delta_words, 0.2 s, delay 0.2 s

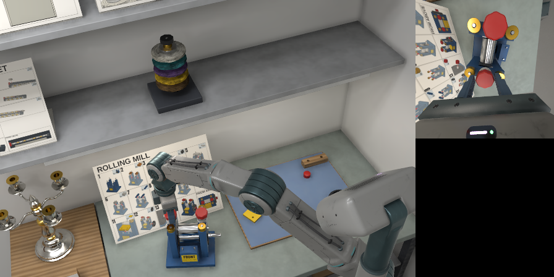R -202 1216 955, 0 100 0, 25 0 -97, 46. Base. Camera 1417, -4 68 73, 100 6 0

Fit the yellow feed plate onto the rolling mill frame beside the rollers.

R right 25 up 32 B500500500
